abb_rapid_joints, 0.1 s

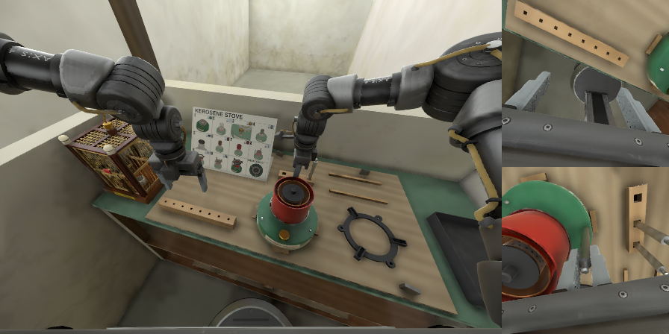R joints 111 19 -119 95 -67 19 -91, 553 -169 200, 0 1 -100, 97 -24 0, 15. L joints 123 27 -115 124 -67 20 -1, 440 189 260, 0 0 -100, -8 -100 0, 97. Torso joints 753. Base. Head 0 45. Camera 131 0 651, 70 0 -71, 0 -100 0
T_ROB_R: MoveAbsJ [111.4,18.6,-118.6,94.8,-66.6,18.5,-91.1], vmax, fine, tool0;
T_ROB_R: g_MoveTo 15.1;
T_ROB_L: MoveAbsJ [123.0,27.3,-114.7,123.6,-66.7,19.7,-0.7], vmax, fine, tool0;
T_ROB_L: g_MoveTo 96.7;
Set_torso [753.1];
Set_base [0.0,0.0,0.0];
Set_head [-0.1,45.2];

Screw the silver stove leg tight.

T_ROB_R: MoveAbsJ [109.4,19.2,-114.9,94.2,-70.1,16.9,-59.5], vmax, fine, tool0;
T_ROB_R: g_MoveTo 0.1;
T_ROB_L: MoveAbsJ [122.9,27.4,-114.7,123.6,-66.7,19.6,-0.8], vmax, fine, tool0;
